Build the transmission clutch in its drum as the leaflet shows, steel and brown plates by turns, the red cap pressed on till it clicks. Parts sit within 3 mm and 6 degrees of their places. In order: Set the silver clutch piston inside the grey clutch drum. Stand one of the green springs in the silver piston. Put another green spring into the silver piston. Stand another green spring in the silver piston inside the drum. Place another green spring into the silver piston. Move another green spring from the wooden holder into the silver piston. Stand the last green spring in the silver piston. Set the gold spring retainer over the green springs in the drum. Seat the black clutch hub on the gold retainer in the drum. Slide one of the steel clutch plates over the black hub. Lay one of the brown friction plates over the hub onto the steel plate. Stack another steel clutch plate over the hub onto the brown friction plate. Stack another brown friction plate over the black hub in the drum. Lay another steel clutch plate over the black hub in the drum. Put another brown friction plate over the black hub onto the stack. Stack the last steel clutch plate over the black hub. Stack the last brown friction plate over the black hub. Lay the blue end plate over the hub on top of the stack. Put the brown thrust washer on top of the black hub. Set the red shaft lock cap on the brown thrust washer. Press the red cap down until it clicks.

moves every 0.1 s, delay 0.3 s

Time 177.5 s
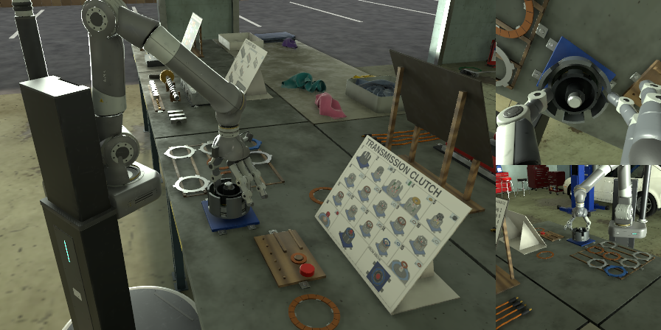C528 R490669534500600498573498432104t500441678i530613666m500569678r470613666e408545548

Rt500503499i500492506m500473500r500492506
Rt500487498i500502498m500508500r500505496
Rt500483497i500506495m500518499
Rt500480497m500522499r500507494
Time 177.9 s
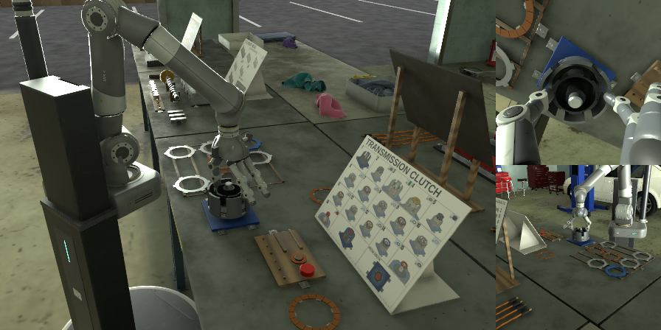C528 R490669534500600498573498432087t500444678i530619662m500555678r470618662e408545548

Rt500478496i500505496m500518498
Rt500477496i500505496m500508499
Rt500476496i500505496m500498500
Rt500475496i500504496m500494501
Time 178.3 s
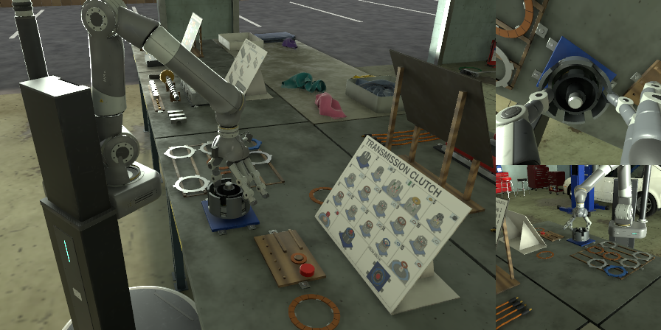C528 R490669534501600497573498432102t500443677i530618663m500567678r470624657e408545548

Rt500474495
Rt500473495i500504497
R495493506t500472494
R494481507t500471494i500503497
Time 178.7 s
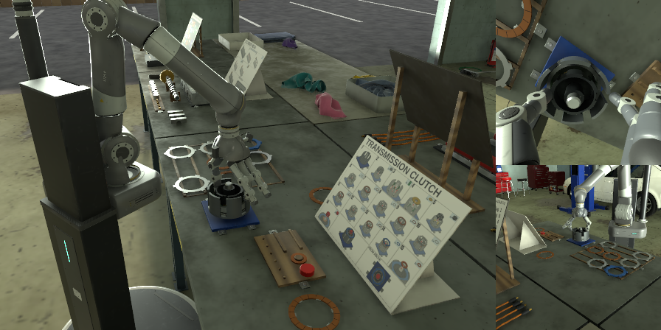C528 R490669533501600497573497432105t500440676i530622660m500568678r470624657e408545548

R495472510t500471494
R499470511t500491498
R505477519t500512503
R507489534t500517504
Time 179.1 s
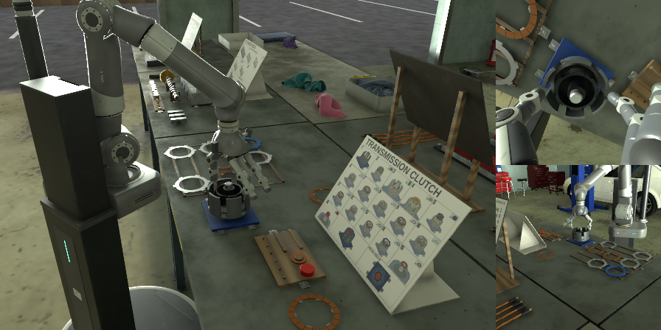C528 R489664535501600497573498432123t500420673i530625657m500566678r470624657e405545547

R509501546t500514503
R511509550
R512513550501499500500
R511514550
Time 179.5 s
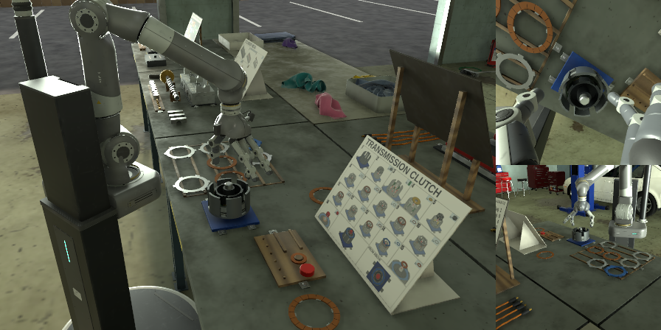C528 R492656547501600497573498431116t500427675i530625657m500566678r470624657e401545545

R510514550
R511514551
R511515551501500499500
R511514551
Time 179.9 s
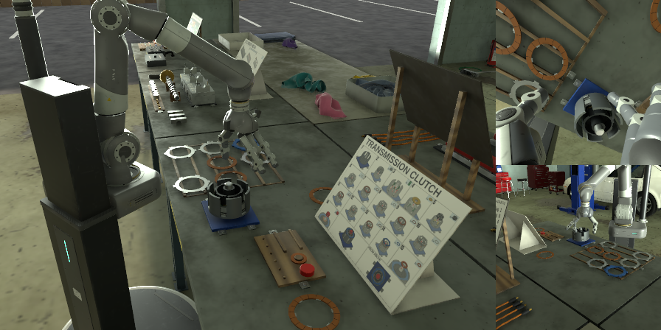C528 R498661569500600497573498432111t500432675i530625657m500566678r470624657e411545554

R511514550e517509531
R511514550
R511514551
R511514550
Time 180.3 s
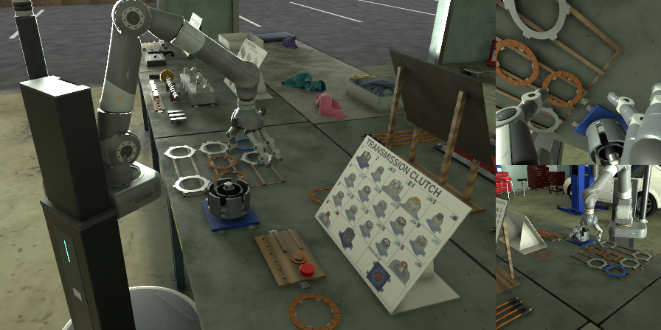C528 R503668591500600497573498432111t500432675i530625657m500566678r470624657e421548565

R511514550
R511514550
R510514543
R508515532502500499500
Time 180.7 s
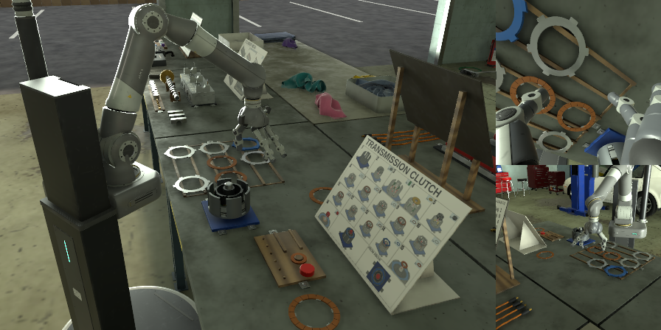C528 R508674614500600497573498432111t500432675i530625657m500566678r470624657e429554580

R505511519
R502505507
hold
hold
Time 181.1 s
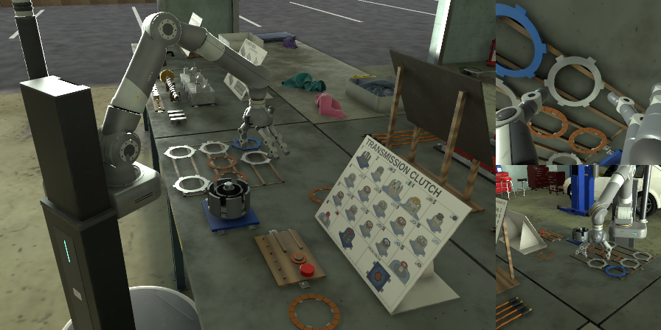C528 R512681631500600498573499432111t500432675i530625657m500566678r470624657e436561592

hold
hold
hold
R501499499
hold
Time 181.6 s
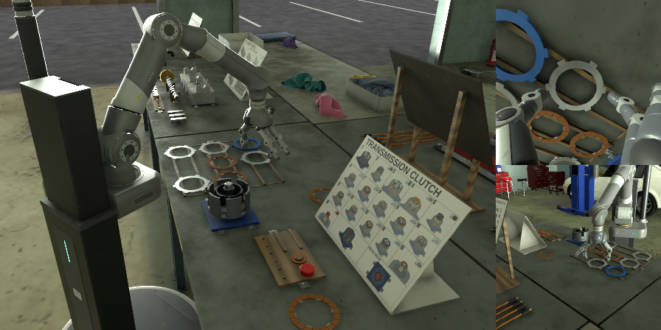C528 R513681632501600499573499432111t500432675i530625657m500566678r470624657e437562593

hold
hold
R499506501
R499512502500501500500
R499512502
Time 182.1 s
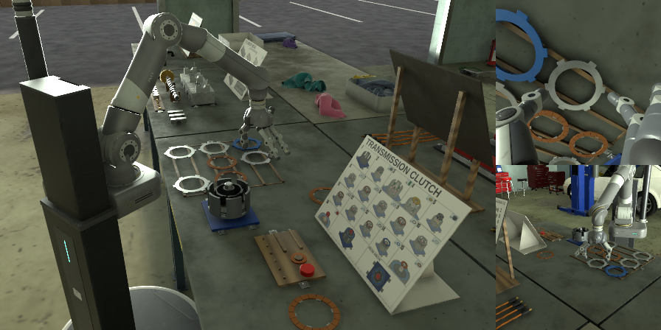C528 R513681631501600499573499432111t500432675i530625657m500566678r470624657e437562593

R500509501
hold
hold
Rt500500501m500499500
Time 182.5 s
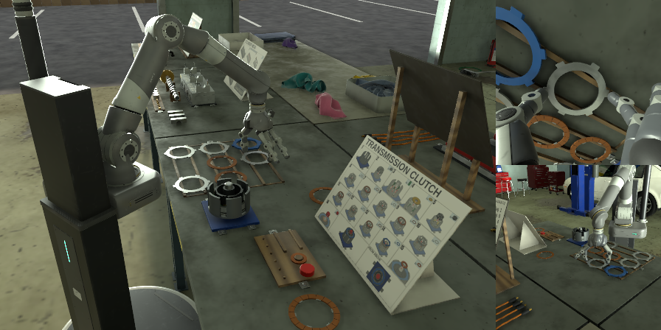C528 R513686632501600499573499431111t500432675i530625657m500566678r470624657e438563595

Rt500503501i500497502m500493501r500498502
Rt500505501i500493506m500491501r500494505
Rt500509500i500492506m500487500r500493506
R500500500i500492506m500489500r500492506
R499495497t500508500i500492506m500490499r500492506
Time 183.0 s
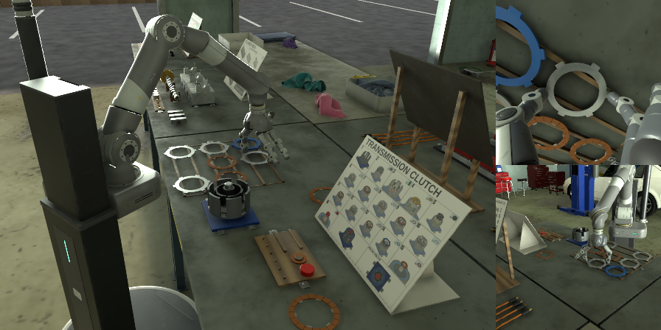C528 R513686632501600499573499431109t500432676i530624658m500564678r470624657e438564595

R498489493i500492505m500491500r500492506
R496483482i500492505r500492505
R494481469i500492505r500492505
R492480460i500492505r500492505
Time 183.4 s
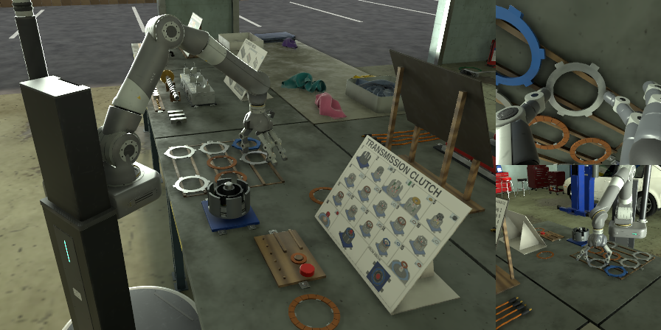C528 R513685632501600499573499431099t500436676i530614665m500558679r470615664e438563594

R490482456i500492504r500492505
R490483454i500492504r500491504
R491482453i500493503r500493503
R491482453r500495502
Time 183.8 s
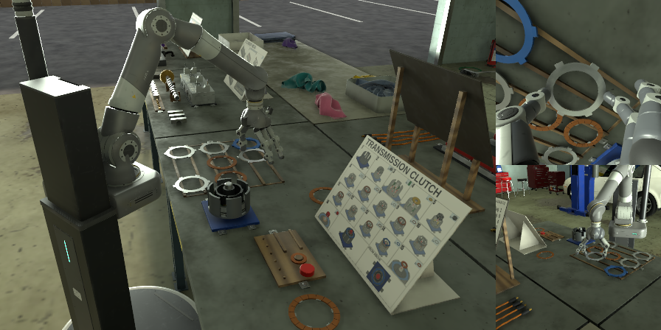C528 R510677619501600500573499431099t500437676i530604671m500558679r470605671e432556585

R490482453
R490482454
R491482454
R491483453
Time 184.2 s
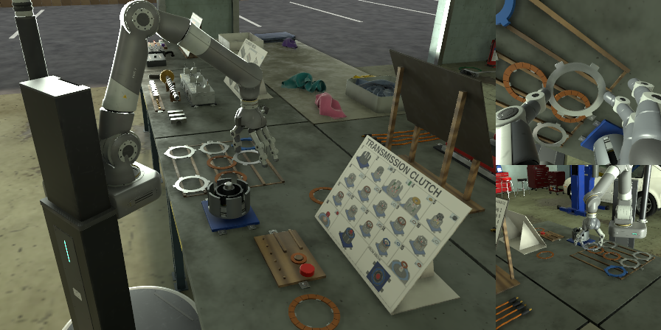C528 R505670599501600500573499431099t500437676i530595675m500559679r470596675e424550571

R491484453
R490485452
R490486452
R490488452
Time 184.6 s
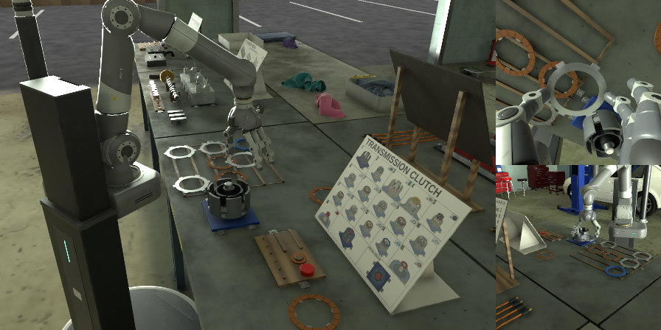C528 R500662578502600500573499431101t500436676i530595676m500560679r470595676e414546558

R491491452
R491496451
R491501453
R493508464
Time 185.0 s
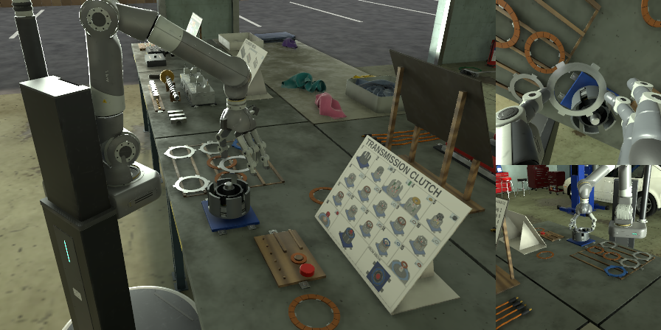C528 R495656557501600500573499431101t500436676i530595676m500560679r470595676e405545548

R495513476
R497516487499500501500
R499515493
R500509498
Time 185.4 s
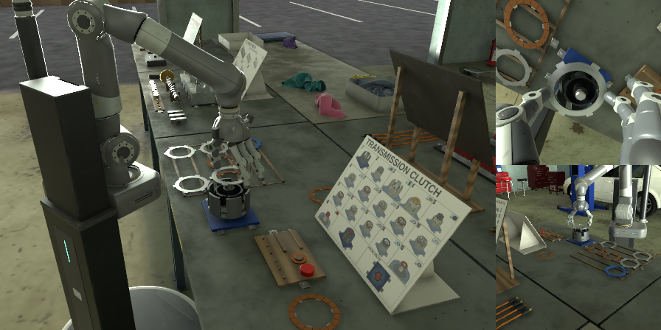C528 R490657538501600500573499431101t500436676i530595676m500560679r470595676e400545544

hold
hold
hold
hold
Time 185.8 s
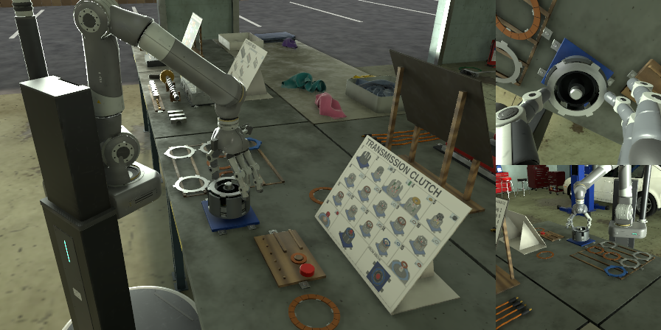C528 R490663534500600499573500431101t500436676i530595676m500560679r470595676e404545546

hold
hold
hold
R500500501
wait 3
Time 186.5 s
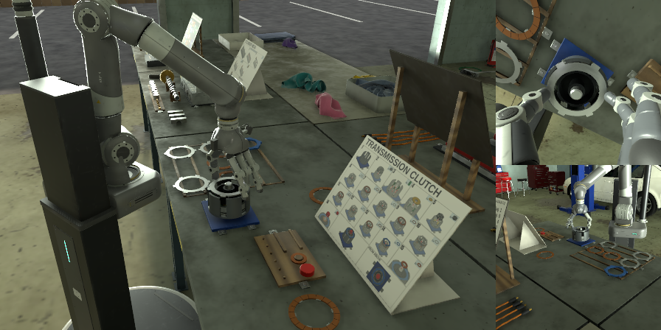C528 R489663534500600499573499431101t500436676i530595676m500560679r470595676e404545546

R500500499
R500501499501500500500
hold
R499502500
R499504500
R500505500
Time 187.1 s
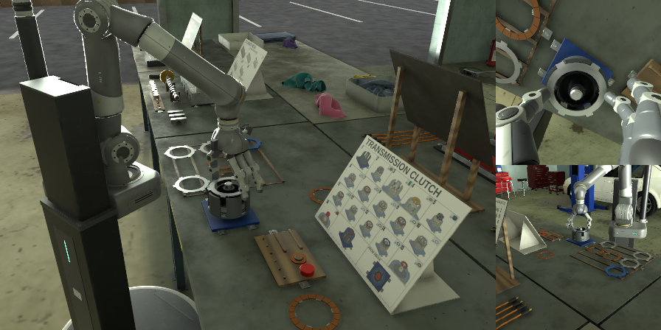C528 R489663534500600500573500431101t500436676i530595676m500560679r470595676e404545546

R501505500
R500505500
R500503500
hold
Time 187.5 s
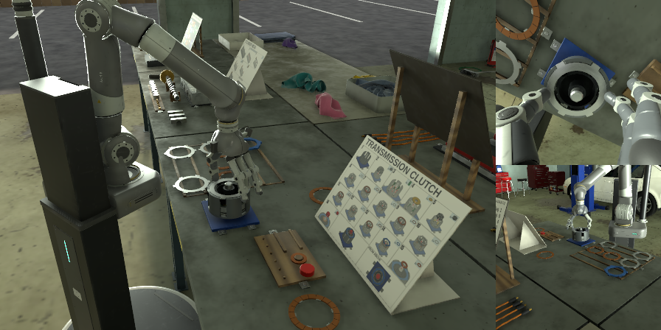C528 R489665534500600500573500431101t500436676i530595676m500560679r470595676e405545546

hold
R499500500t500508500
Rt500504500i500508497m500495500r500507497
R500500500t500497500i500519490m500504500r500517491
Rt500492500i500523486m500510499r500522487
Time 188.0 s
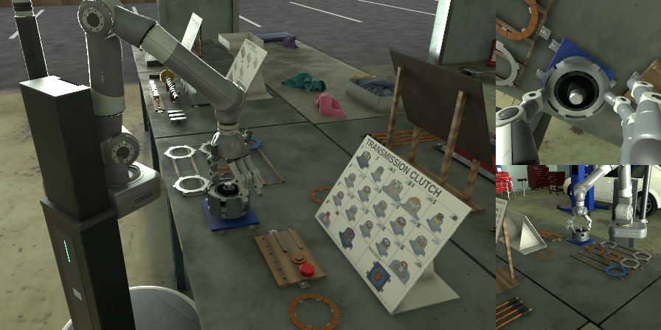C528 R489666534500600500573500431101t500436676i530595676m500560679r470595676e406545547

Rt500491500i500521485m500511499
Rr500514489
Rm500503500
hold
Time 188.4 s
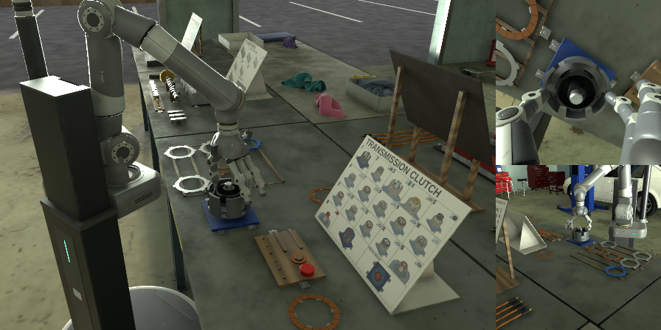C528 R489666534500600500573500431107t500434676i530612667m500564679r470611668e406545547

hold
R500489503t500507500m500491500
R499479509m500489500
R499478521t500505500m500495500
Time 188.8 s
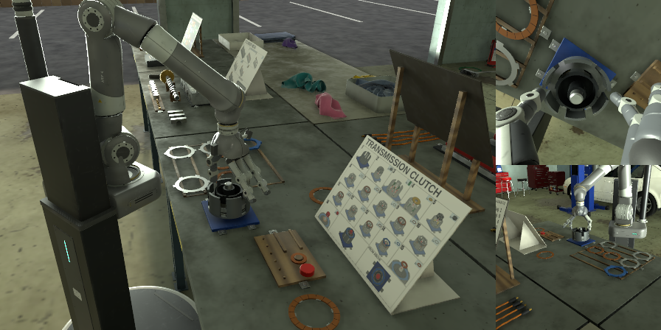C528 R489666534500600500573500431121t500427676i530624657m500571678r470624658e406545547

R499484535m500496500
R499493545
R498502549499499500500t500502500
R497511549t500504500
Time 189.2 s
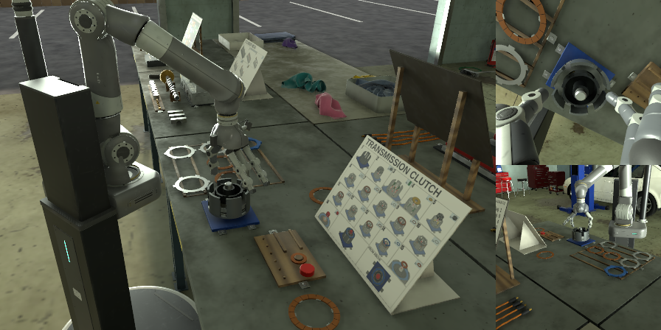C528 R489659539501600500573499431106t500433676i530624657m500562678r470624657e401545544

R498518547t500502500
R498524545t500503500i500499501m500494500r500499501
R499528542i500500499m500499500r500501500
R499530540501499499500t500504500i500499501m500495500r500499501
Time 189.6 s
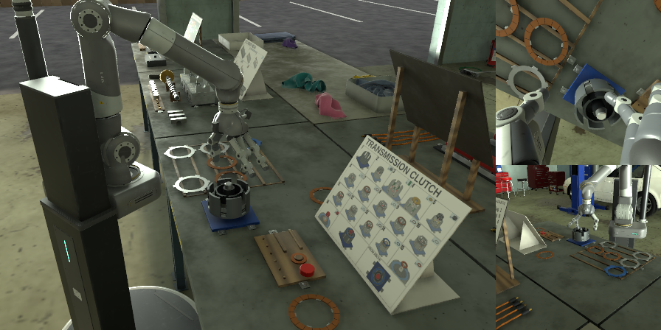C528 R489660560501600498573498432103t500434676i530624657m500560678r470624657e402545546

R498531538t500502500i500501499m500503500r500500499
R498528529t500501500
R499522518r500504496
R500512508r500503497
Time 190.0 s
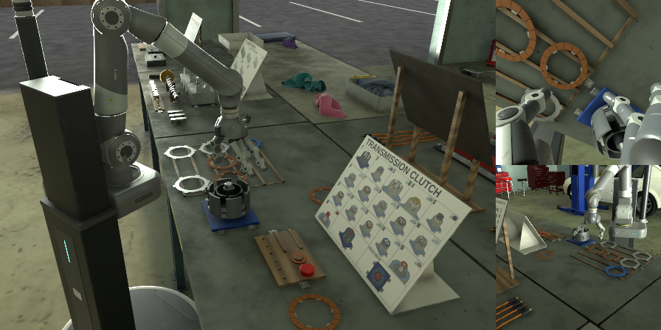C528 R489672579500600498574498432097t500437676i530624657m500557678r470625657e411546556

Rr500503497
Rr500503497
Rr500503497
Rr500503497
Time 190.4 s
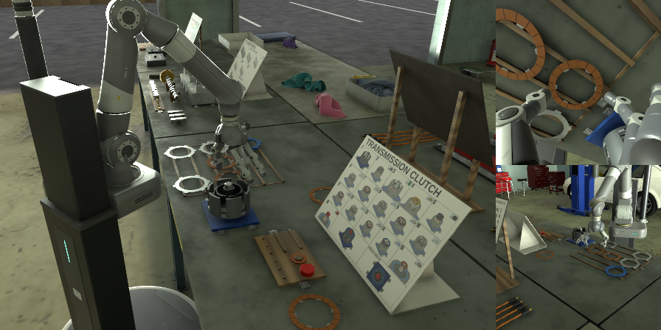C528 R488681588501600498574498432099t500438676i530624657m500560678r470621660e418547564

Rr500503497
R500501500r500503497
R500507501500501500500r500503497
R500512501
R501512501500501500500r500505496
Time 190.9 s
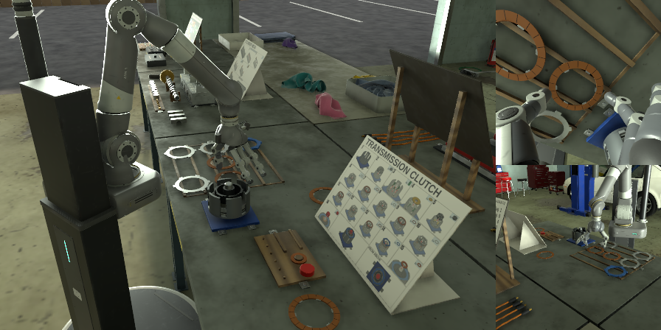C528 R488681588501600499574498432099t500438676i530625657m500560678r470618663e417547564

R500509500r500506495
Rr500506495
Rr500505496
Rr500505496
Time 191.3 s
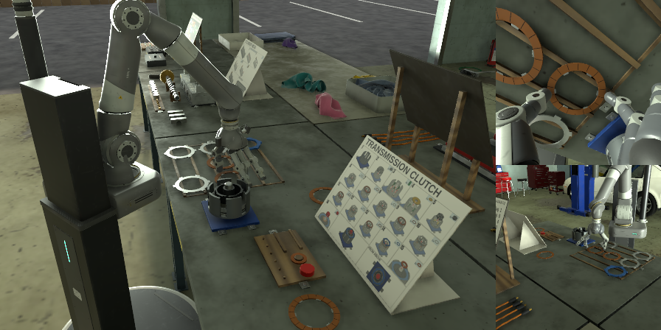C528 R489685588501600499573499431099t500438676i530625657m500560678r470616664e420548566

Rr500505496
Rt500504500m500496500
Rt500505500m500495500
Rm500495500
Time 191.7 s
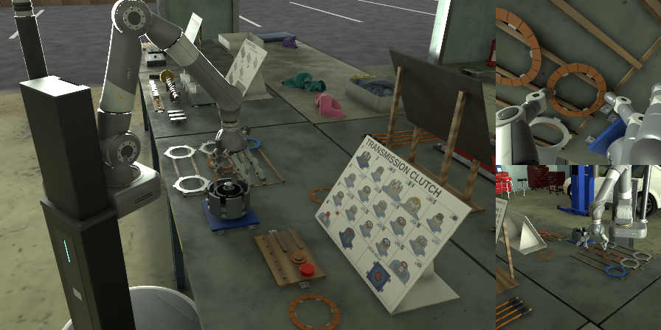C528 R489686588501600499573499431099t500438676i530625657m500560678r470622659e421548567

Rm500495500
Rt500503500m500495500
Rt500503500m500495500
Rt500501500m500497500
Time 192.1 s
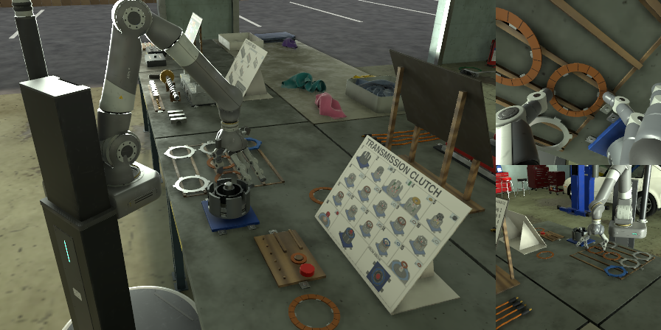C528 R489686589501600499573499431092t500441676i530625657m500555678r470625657e421548567

Rt500503500i500496503m500492500r500496503
Rt500506500i500493506m500488499r500493506
Rt500507500i500492506m500487499r500493506
R500500500i500492506r500492506
R500494498i500492506r500492506
R502486495i500492505r500492506
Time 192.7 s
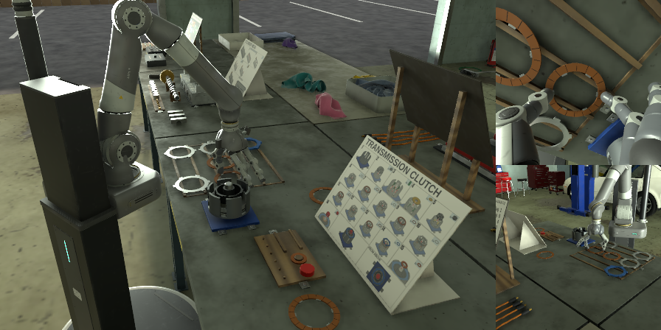C528 R489686588501600499573499431087t500442676i530620661m500552678r470620661e421548567

R506476486i500492505r500492505
R510468476i500492505r500492505
R513464469i500492505r500492504
R514463465i500492504r500492504
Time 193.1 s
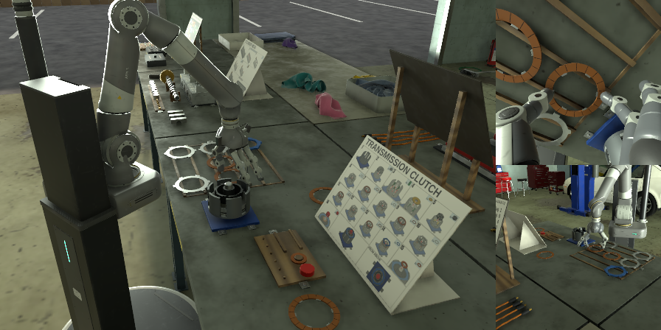C528 R489682587501600499573499431087t500442676i530609668m500552678r470611668e419548565

R514465461i500491504r500493503
R511468458r500493503
R505473454
R499479450
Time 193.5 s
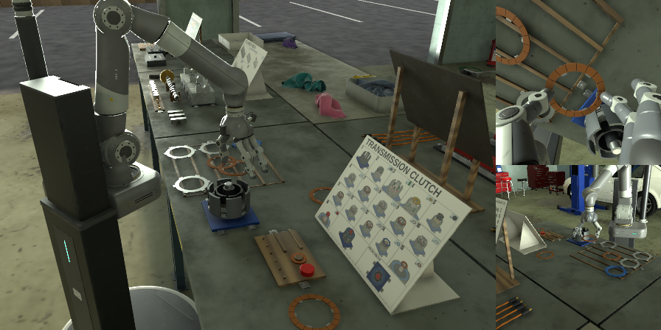C528 R494666572502600500573499431087t500442676i530600674m500552678r470600674e412546555

R493489449
R488498450
R488508459
R491514471
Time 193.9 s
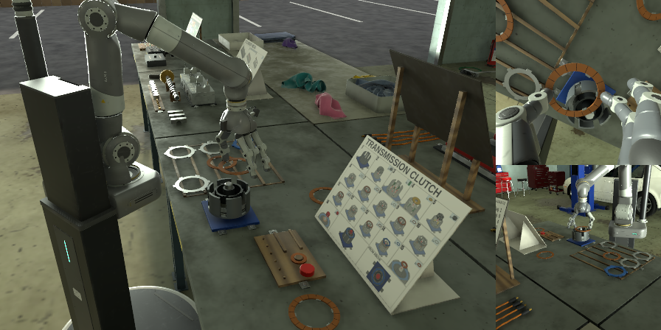C528 R495655551502600500573499431087t500442676i530595676m500552678r470595676e405545548

R495517483
R498517493
R499510497
hold
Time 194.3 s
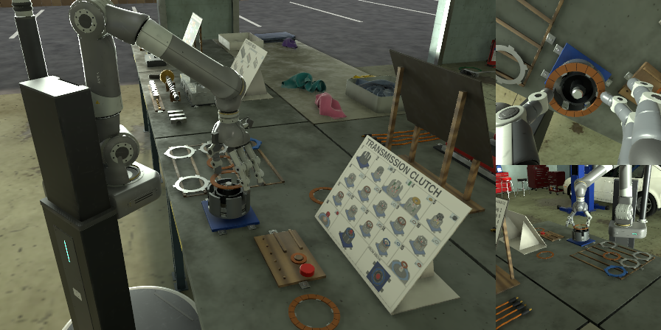C528 R490659535501600500573499431087t500442676i530595676m500552678r470595676e401545545

R500499500500500500500
hold
hold
R500500500
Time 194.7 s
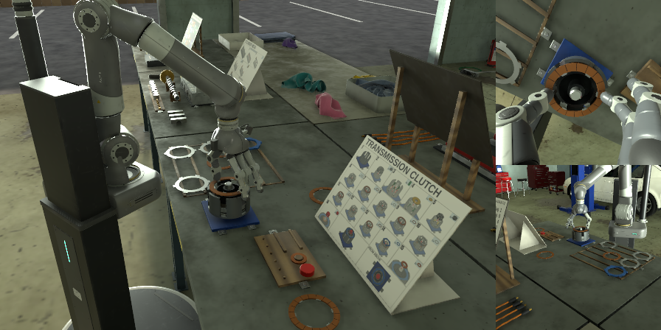C528 R490663534501600499573499431087t500442676i530595676m500552678r470595676e404545546

hold
R500501500
R501501499501500499500
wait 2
R500501500
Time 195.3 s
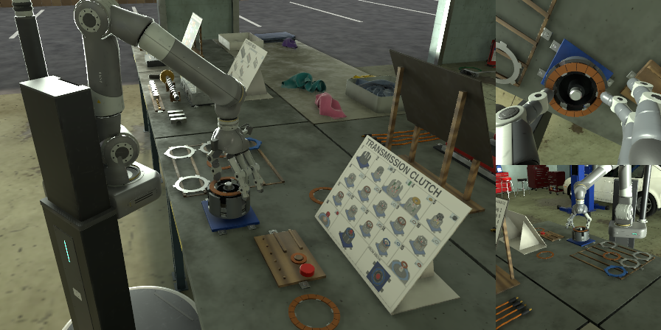C528 R490663534501600499573499431087t500442676i530595676m500552678r470595676e404545546

R500502500
R500503500
R500505500
R500505500
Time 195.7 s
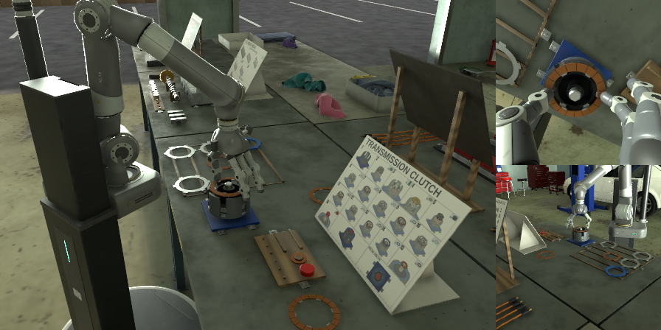C528 R490663534502600500573499431087t500442676i530595676m500552678r470595676e404545546

R500505500
hold
hold
hold
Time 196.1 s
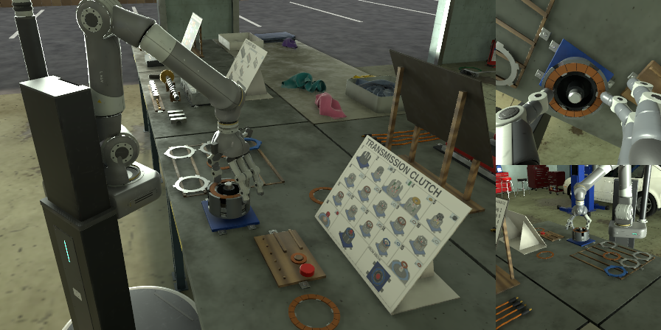C528 R490665534502600500573499431087t500442676i530595676m500552678r470595676e405545547

hold
Rt500503501i500508497m500494500r500508497
Rt500498500i500516491m500504500r500517491
Rt500494500i500521487m500510500r500522487
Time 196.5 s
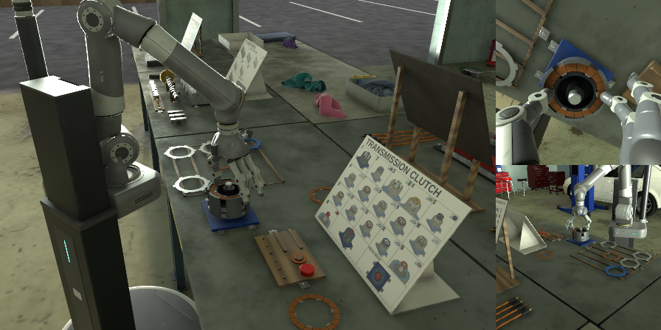C528 R490666534502600500573499431087t500442676i530595676m500552678r470595676e406545547

R500500500t500493500i500516489m500511500r500516489
Ri500512491r500513490
Rt500497500i500508494m500503500r500505496
hold
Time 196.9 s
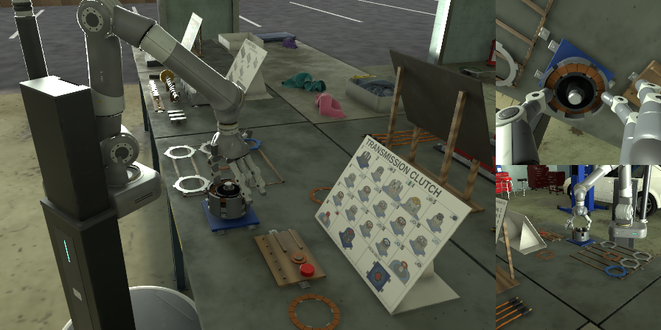C528 R490666534502600500573499431093t500440676i530610668m500556678r470611668e406545547

Rt500501500i500504497r500504496
hold
hold
R499489504t500497500m500503500
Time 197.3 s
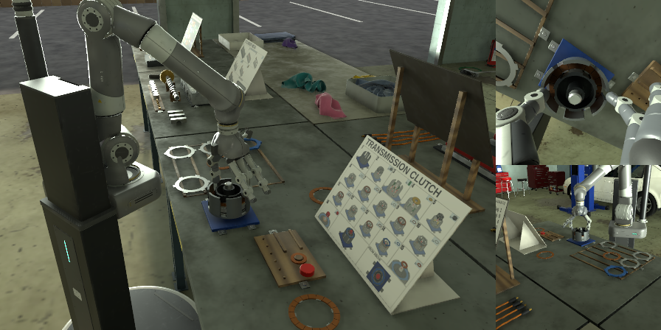C528 R490666534502600500573499431106t500434676i530623658m500563678r470622660e406545547

R498479510
R495482524t500498500
R492492539
R490501547
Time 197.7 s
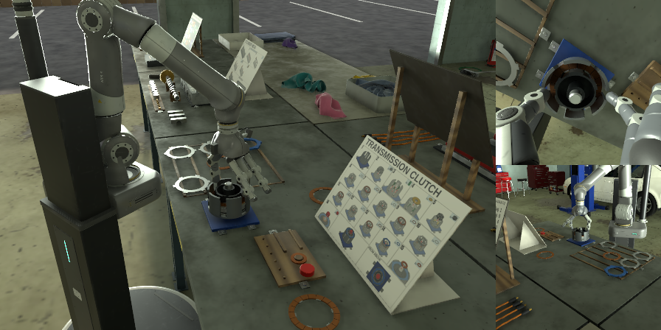C528 R490664534502600500573499431106t500434676i530625657m500563678r470625657e404545546

R489507550500499501500
R490510551
R490510551
R489509550
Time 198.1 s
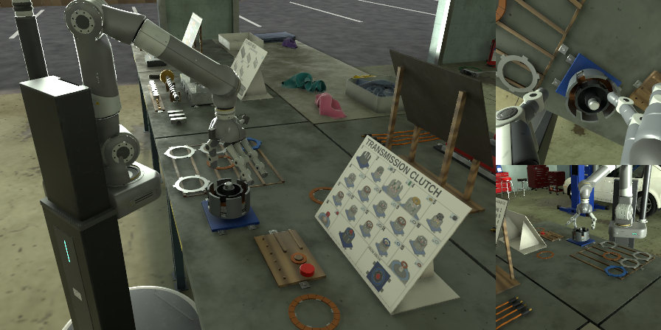C528 R487660550502600500573498431110t500433676i530625657m500565678r470625657e398545543

R489509551
R489510551
R490510551
R490509551501500500500
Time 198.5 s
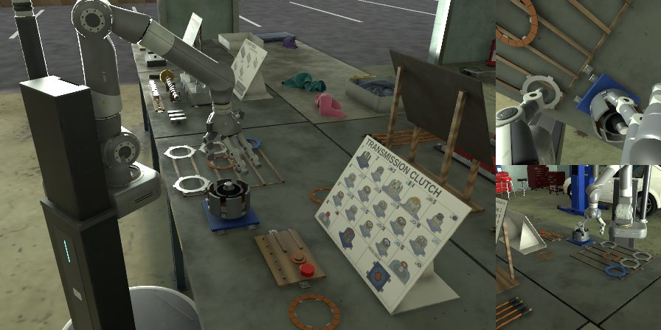C528 R483664572501600499573498432110t500433676i530625657m500565678r470625657e401545547

R490509550
R489509551
R489509551
R490509551
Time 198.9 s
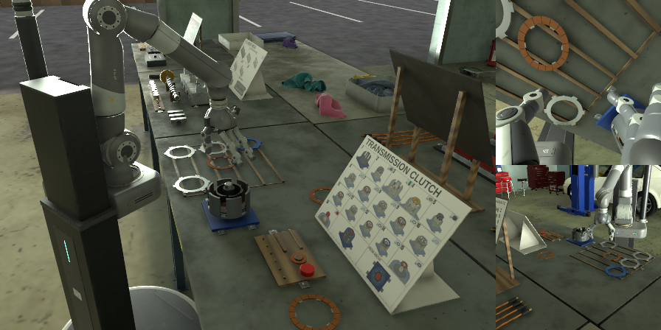C528 R479668595501600499573498432110t500433676i530625657m500565678r470625657e407545554

R490510550
R490510550500500500500
R490509551e508509534
R490509551
